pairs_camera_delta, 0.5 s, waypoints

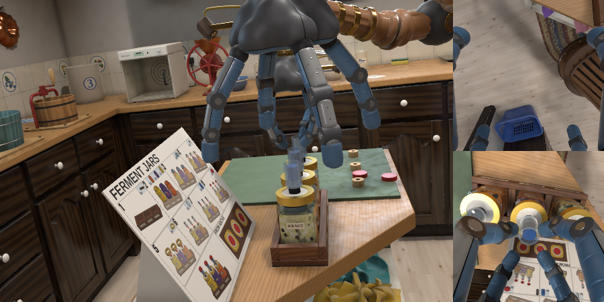R 147 -31 1020, 13 96 26, -74 27 -61, 45, tips 0 -33 179, 32 0 179, 0 32 179, -32 0 179. L 86 -23 591, 14 95 26, -24 -23 95, 195, tips 0 110 179, 110 0 179, 0 -110 179, -110 0 179. Base. Camera 491, -14 -95 -26

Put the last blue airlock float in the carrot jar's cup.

R: position x=+24 y=-52 z=+147 rotation rx=+0.7 ry=+4.4 rz=+0.8 grip=+1 thumb thumb_x=+0 thumb_y=+0 thumb_z=+0 index index_x=+0 index_y=+0 index_z=+0 middle middle_x=+0 middle_y=+0 middle_z=+0 ring ring_x=+0 ring_y=+0 ring_z=+0 | L: position x=+0 y=+0 z=+0 rotation rx=+0.0 ry=+0.0 rz=+0.1 | base forward=+0 left=+0 turn_left=+0.0
